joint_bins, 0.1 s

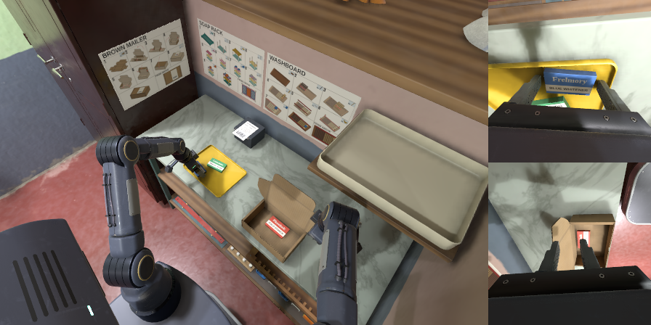R joints -1 28 16 84 -22 59 -68, 547 -133 1026, 22 19 -96, -97 3 -22, 34. L joints 34 37 -1 87 -4 31 -45, 514 473 819, 32 -4 -95, 16 99 1, 96. Torso joints 484. Base. Camera 125 -199 1845, 44 41 -80, 69 -73 0

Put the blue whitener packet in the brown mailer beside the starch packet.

128 128 128 128 128 128 128 79 128 128 128 127 128 129 128 130 128 128 128 128
